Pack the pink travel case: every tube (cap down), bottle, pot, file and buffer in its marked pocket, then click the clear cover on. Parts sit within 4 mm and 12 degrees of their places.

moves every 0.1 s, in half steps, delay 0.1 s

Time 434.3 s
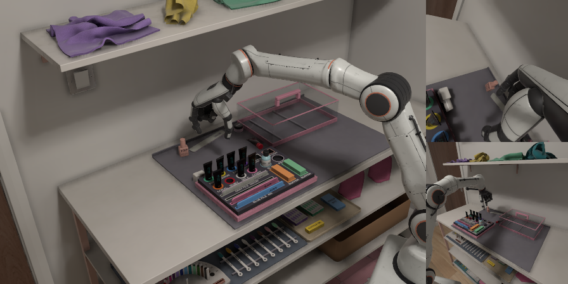C532 R491698591507600507409504541055t521514676i521619678m509562605r486557594l469556585e600632514

R488510458495456504500
R486512457495454504500
R488510458493454503500
R488510458495456501500
R486512457495456501500
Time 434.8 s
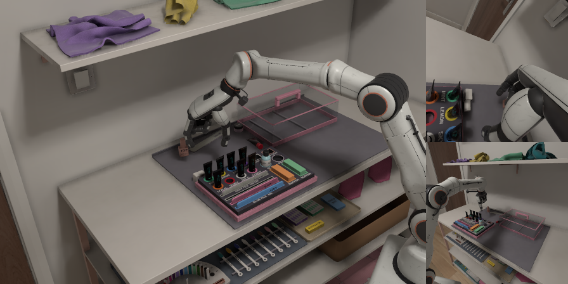C532 R487701579502600505400502500055t521514676i521619678m509562605r486557594l469556585e598633516

R486512457493456500500
R489510461493458500500
R488510462493460500500
R491506469495468501500
R495506478496478500500
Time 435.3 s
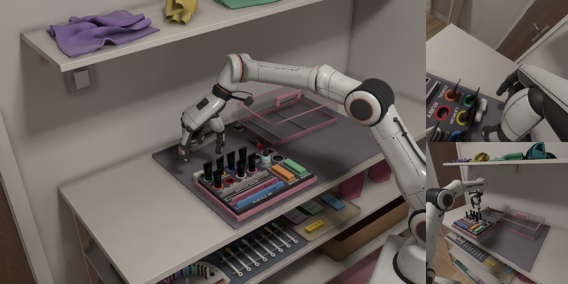C532 R483704568500600502408501461055t521514676i521619678m509562605r486557594l469556585e592639521

hold
hold
hold
R507522500500494500500
R512546500500490500500
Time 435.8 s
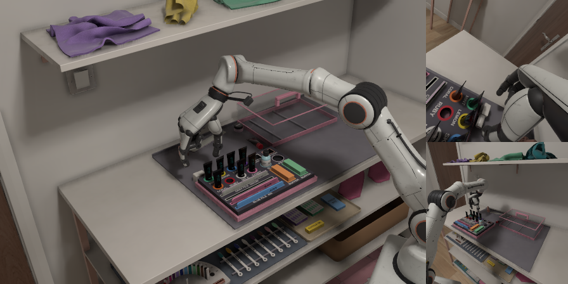C532 R482705566500600500412500452055t521514676i521619678m509562605r486557594l469556585e589642522

R511552502
R506542501500498500500
R503536499
R503534499
R503518499
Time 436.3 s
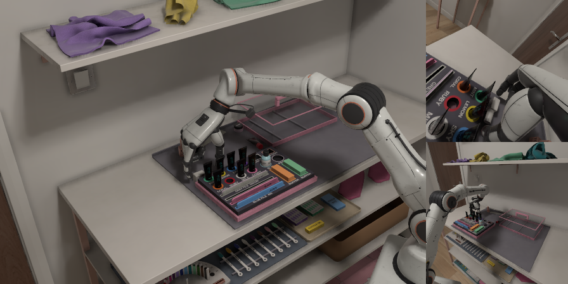C532 R483717566500600500415500448055t521514676i521619678m509562605r486557594l469556585e589643523

hold
hold
hold
hold
Rt500505500i500495500
hold
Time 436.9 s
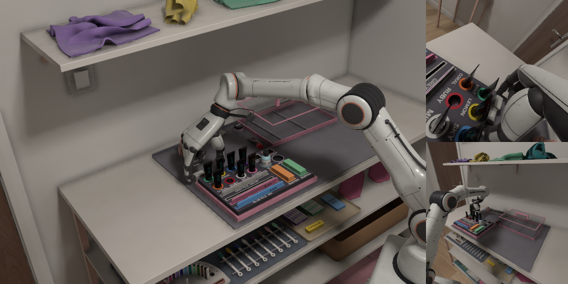C532 R483720566500600500415500448055t521514676i522619678m509562605r486557594l469556585e589643523

Rt500505500i500495500
Rt500504500i500495500
Rt500504500i500495500
Rt500504500i500495500
Rt500504500i500495500
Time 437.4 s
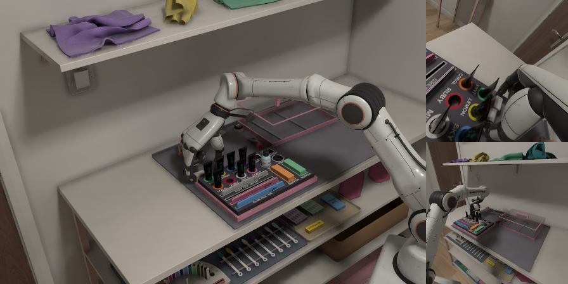C532 R483720566500600500415500448043t521522676i522610678m509562605r486557594l469556585e589643523

Rt500504500i500495500
Rt500502500i500497500
Rt501510499i501491499m500500497r500500497l501500497
Rt501517497i501483497m500499495r500500496l501501496
Rt501520497i502481497r500500496
Rt501521496i502479496m500500495r500500496l501501496
Rt501521497m500500495r500500496
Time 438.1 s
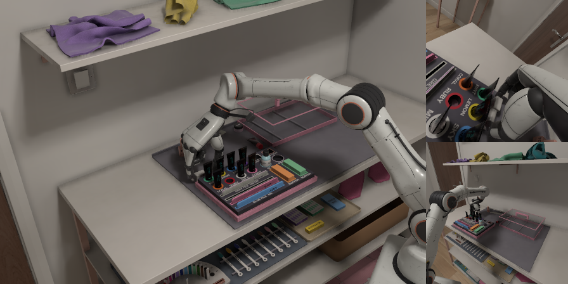C532 R483720566500600500415500448037t521525676i521607678m509561601r486557590l470556581e589643523

Ri502479496r500501496l501501497
Rm500500496r500501496l500501497
Rm500500496r500501496l500501497
R500492504
R497482512m500501496r500501497l500501497
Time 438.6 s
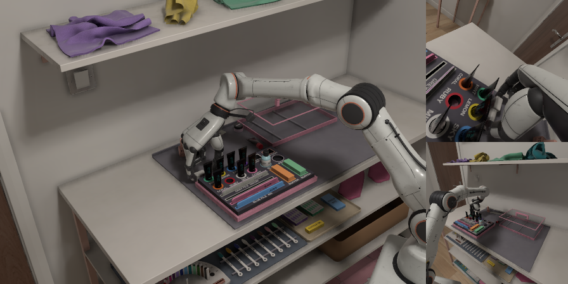C532 R483720566500600500415500448037t521526677i521607678m509562594r486558584l470558576e589643523

R493480526
R489488545m500502497r499502498l500501498
R487496556
R487500560
R488500558r500501499
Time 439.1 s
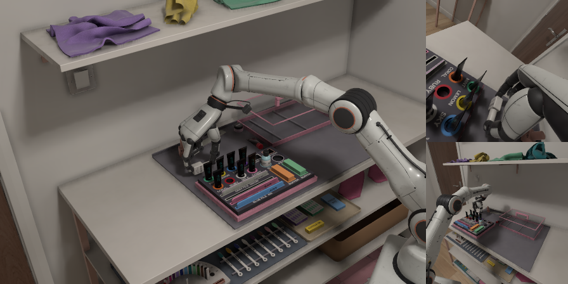C532 R481717575500600500415500448038t521526677i521607678m509564589r486560580l469559573e584650529

R487500556
R490504543
R496516526
R499516509
R499506502
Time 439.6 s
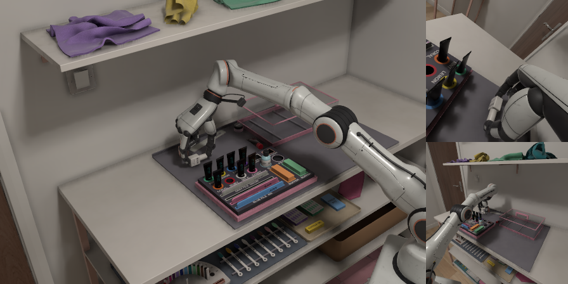C532 R478718588500600500415500448038t521526677i521607678m509564589r486561580l469559572e578667539

hold
hold
hold
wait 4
R502498497t500511498i501488498
Rt500501500i500499500
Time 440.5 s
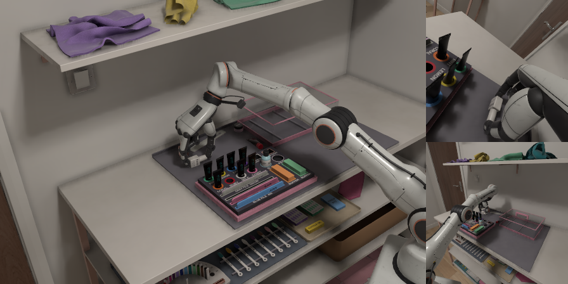C532 R477720588500600500415500448038t521526677i521607678m509564589r486561580l469559572e578668540

Rt500499500i500501500
Rt500499500i500502500
Rt500499500i500502500
Rt500498500i500502500
Rt500492500i500507500m500499505r500498503l500499502
Rt500492500i500508500m500498510r500499505l500499505
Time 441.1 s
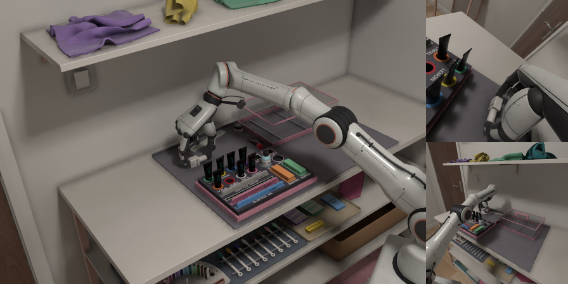C532 R477720588500600500415500448043t521523677i521610678m509564589r486561580l469559572e578667539

Rm500497511r500499505l500498505
Ri500502500m500500509r500498509l502496505
Rm500501506r500498507l501497505
Rm500501504r500499507l501498504
Rr500500503
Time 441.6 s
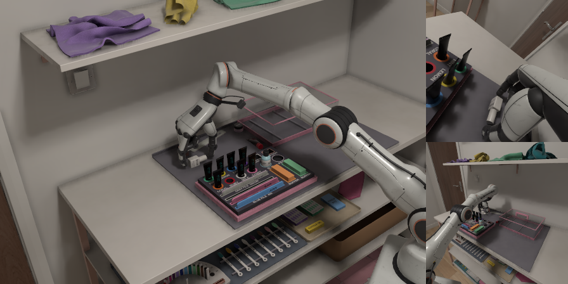C532 R477720588500600500415500448053t521515677i521618678m509562603r486557590l470555580e578667539

Rr500500502l501500502
Rl501501502
hold
R501490498505498503500l500501501
R502472497515500509500l500500501
R506456494520502514500
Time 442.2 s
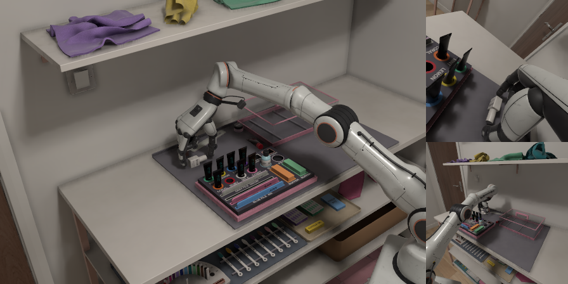C532 R477719588499600503415500447054t521515677i521618678m509562605r486557594l470555584e578666539

R508444495514516508500
R504444500503532502500
R502454504488544497500
R503472507476554493500
R504488509469558493500
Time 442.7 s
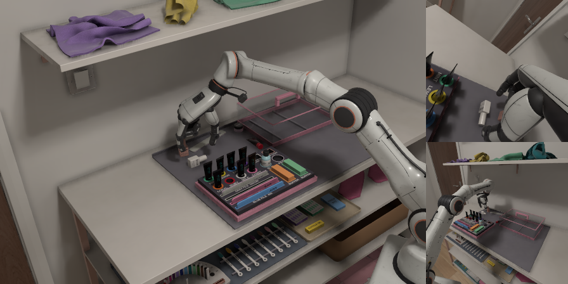C532 R478706588498600505404500472054t521515677i521618678m509562605r486557594l470555585e586649530

R504496509469556498500
R508498510468556502500
R508498510469558505500
R509498508472558508500
R510500506472558511500
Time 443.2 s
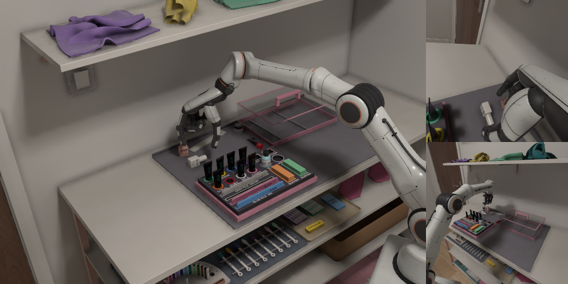C532 R479705589494597476404500527054t521515677i521618678m509562605r486557594l470555585e590646529

R513500506472558516500
R514500504474558517500
R515500502477556519500
R513500501480554521500
R512502500486546520500
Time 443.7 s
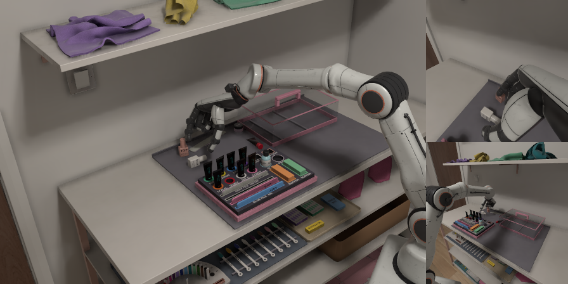C532 R480705590462585464432500573054t521515677i521618678m509562605r486557594l470555585e601635521

R509502496491534515500
R505500496496518507500
hold
hold
hold
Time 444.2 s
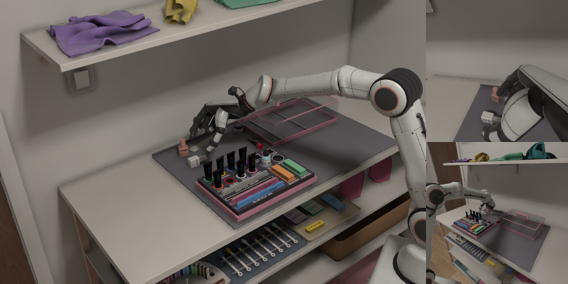C532 R481705590447579468448500586054t521515677i521618678m509562605r486557594l470555585e606630515

R496512495500498500500t500503500i500497500
R491526492t500509500i500491500
R490534489500498500500t500512500i500488500
R492532490t500511500i500488500
R492532490500498500500t500510500i500488500
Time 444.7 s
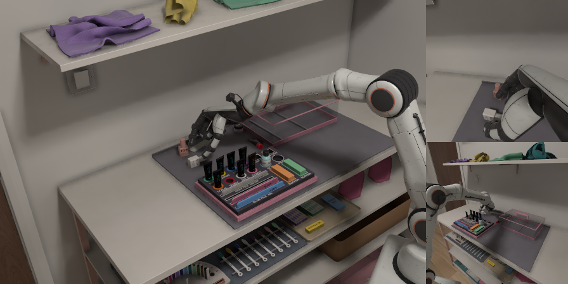C532 R479711589448579467447500585039t521524677i521608678m509562605r486557594l470555585e604631516

R492528493t500509500i500495500
R497522498t500503500i500495500
R501520498t500503500
R503520499i500496499
R503516499t501509498i501490498m500500497r500500497l500501497
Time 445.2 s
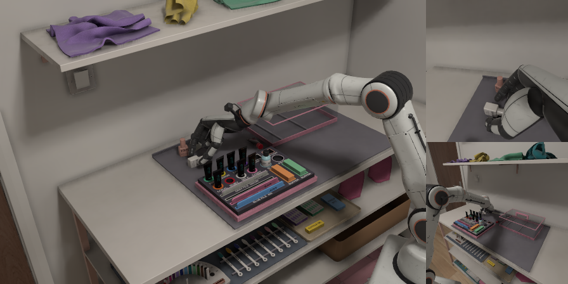C532 R477719588448579467446500584025t521533677i521599678m509562605r486557594l470555585e602632517

R503508499t500502500i500498500m500500501r499500500l500501500
R501502498t501506499i501494499m500500499r500500498l500500499
Rt499497501i499504501m500500502r500500502l501499502
hold
Rt499500501i499501501
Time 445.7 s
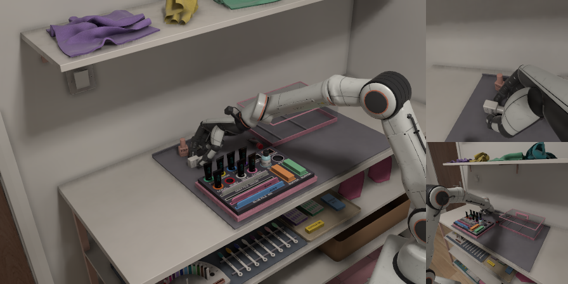C532 R477721587448579467446500584019t521538676i522595678m509561604r486557593l470555584e601633518

Rt500505500i500496500
Rt500506500i500495500
Rt500506500i500495500
Rt500504500i500495500
Rt500504500i500495500
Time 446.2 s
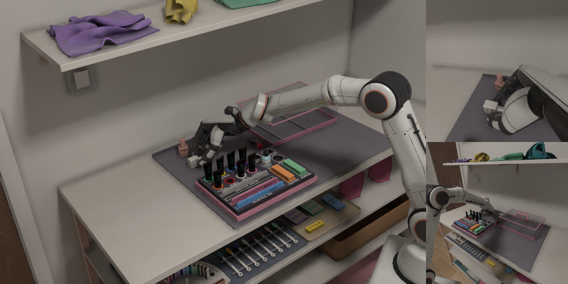C532 R477721587448579467446500584011t521544677i522591678m509561605r486557594l470555585e601633518

Rt500504500i500494500
Rt500505500i500494500
Rt500501500i500498500
Rt501509497i502490497m500500498r500500498l500501498
Rt502519493i503481493m500500495r500500496l501500496
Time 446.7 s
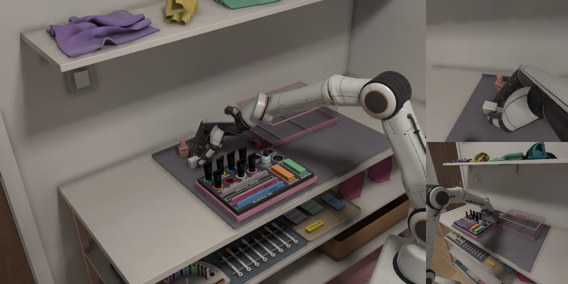C532 R477721588448579467446500584006t521546677i522587679m509562605r486557594l470555585e601633518

Rt502525491i504476491r500500496l501500496
Ri504477491m500500495r500500496l501501496
Rt502525492i504476491m500500496r500500496l501501496
Rt503525492m500500496r500500496
Rm500500496r500501496l500501497
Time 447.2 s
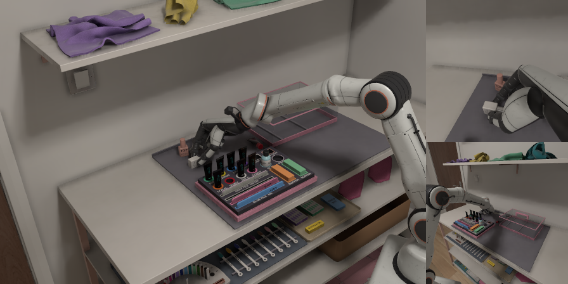C532 R477721587448579467446500584004t521548676i522585678m509562598r486557587l471556578e601633518

Rm500500496r500501496l500501497
R502494501m500500496r500501496l500501497
R502482501m500500496r499501496l500501497
R501470498501500498500
R501468494506500490500m500501497r499502498l500501498
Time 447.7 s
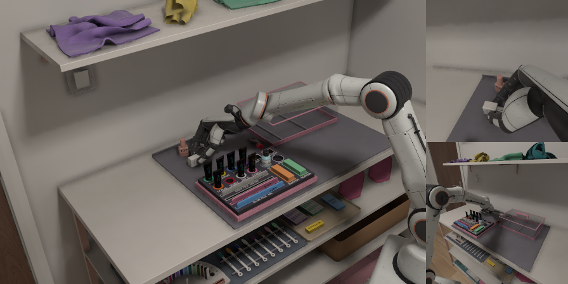C532 R477718588448579467447500585004t521548676i522585678m509562592r486558581l470558574e601633518

R501474491513498482500
R498476492515500479500
R496480491516500474500m500501499r500502499l500501500
R498484492518500471500
R498490492518500471500
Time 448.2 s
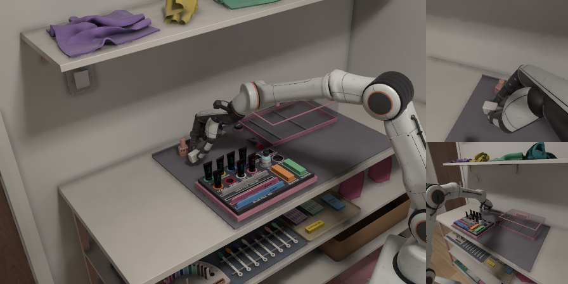C532 R478713586464590477446500584005t521548676i522585678m510564589r486560580l469559572e601631514

R496494491520500470500
R496496491522500467500
R495496490524500461500
R494498487527500455500
R493502484533500450500
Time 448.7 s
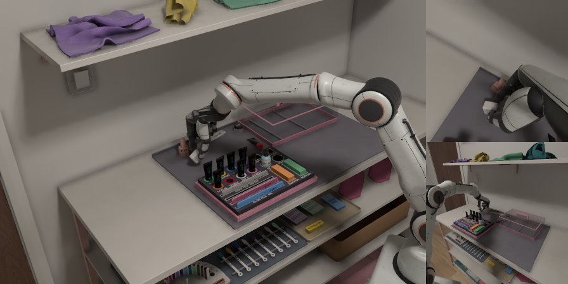C532 R478712585494600496447500585005t521548676i522585678m510564589r486561579l469560572e594634511

R493502484536500445500
R491502483535500442500
R493506484536500440500
R495510485536500440500
R495512485533500441500
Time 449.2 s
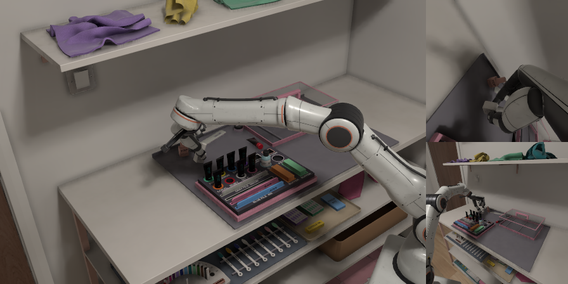C532 R479712584542586527448499585005t521548676i522585678m510564589r486561579l469560572e573649508

R498512487527500451500
R500512488520502463500
R504504493512502477500
R505504496504500489500
hold
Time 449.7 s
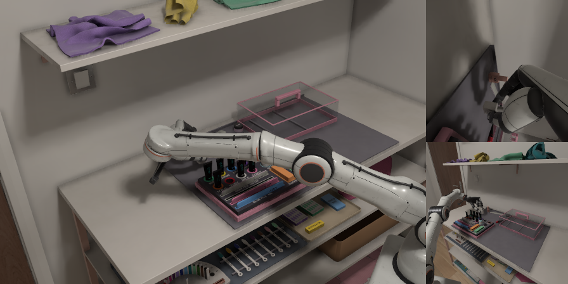C532 R479713582567562541448500586005t521548676i522585678m510564589r486561579l469560572e557672505

hold
hold
hold
R503498502
R505500503
hold
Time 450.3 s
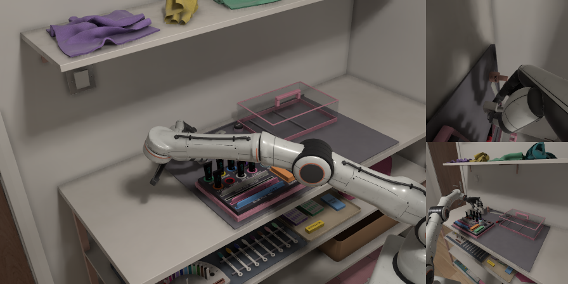C532 R479713582567561541448500585005t521548676i522585678m510564589r486561579l469560572e556672504

hold
hold
R503504499
R503512499
R502518501
R502518501
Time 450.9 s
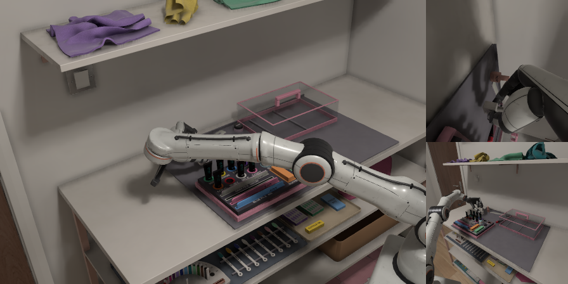C532 R479715582567561541448500585005t521548676i522585678m510564589r486561579l469560572e557672505

R503516499
R503514499
R502508501
hold
hold
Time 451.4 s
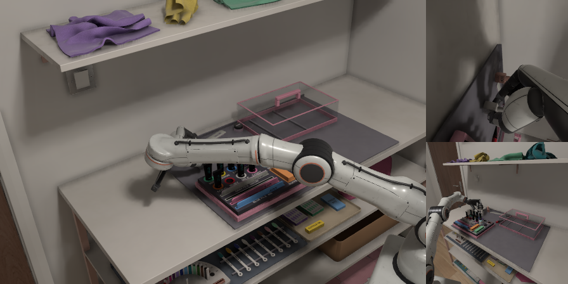C532 R479718582567561541448500585005t521548676i522585678m510564589r486561579l469560572e557672505

R504502500t502513496i502488496
Rt501500500i500499500
Rt500499500i500501500
Rt500499500i500501500
Rt500499500i500502500
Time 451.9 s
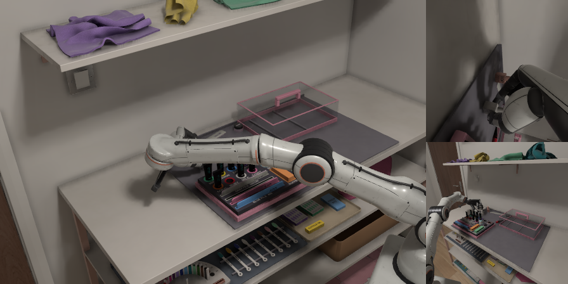C532 R479719582567561541448500585008t521546677i522586678m510564589r486561579l469560572e557672504

Rt500498500i499502500
Rt500492500i499509500m500498506r500498505l501497503
Rt501488500i500512500m500499506l500498504
Rt501491500m499498511r500496506l501497508
Ri500504500m499500506r500498507l501499505
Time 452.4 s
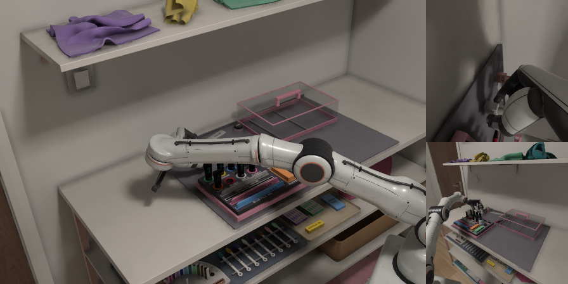C532 R480719582567561541448500585019t521538677i521595678m510563594r486559583l469557575e557672505

Rm499501505r500499506
Rm500500503r500501505l501500502
Rm500500503r500500503l500500502
Rm500500503r500500503l500500502
Rm500500503l500500502
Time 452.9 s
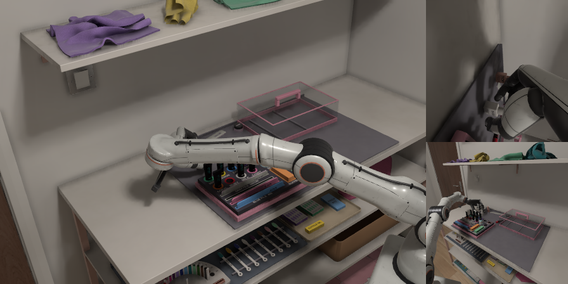C532 R480719582567561541448500585026t521533677i522600678m509562602r486557592l469556582e557672505

Rl501500502
R502486501m500500502
R502462501l501499501
R503446502496496507500
R508442502491490515500
R512446507484484523500
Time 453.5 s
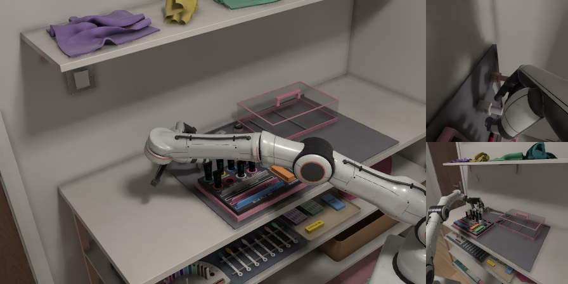C532 R479713582566563541447500585026t521533677i522600678m509562605r486557594l470555584e558669505

R514462508478480529500
R514474508475478534500
R514480508471476536500
R515478509467474536500
R518478513464474537500
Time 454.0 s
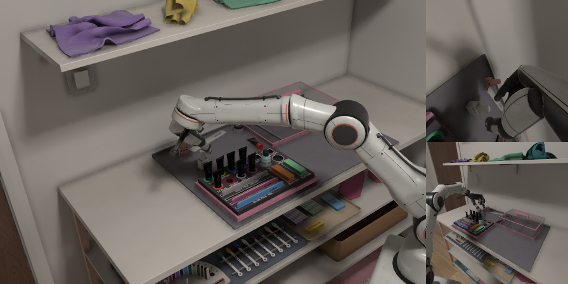C532 R481705584541584536432501573026t521533677i522600678m509562605r486557594l470555584e578644505

R515480514464474537500
R515482514464476532500
R513482513465478528500
R512484514468480525500
R508486514473484521500
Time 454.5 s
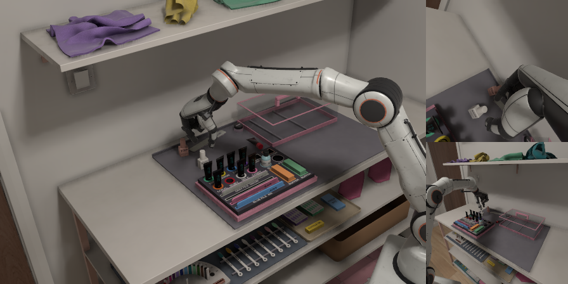C532 R483701586510599512417501555026t521533677i522600678m509562605r486557594l470555584e595633510

R505492508483492513500
hold
hold
hold
R501522482500492500500
